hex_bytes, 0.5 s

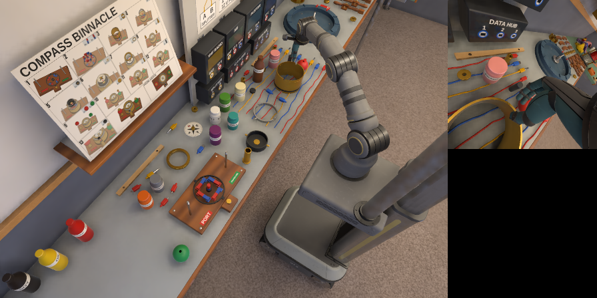R 346 957 1123, -6 97 -25, 21 26 94, 24, tips 12 21 105, 20 58 105, 6 58 105. Base. Camera 1069, 1 85 53, 100 -1 0

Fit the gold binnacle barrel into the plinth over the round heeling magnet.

81A8509118137E0808B2A800800800800800800800800800800800800
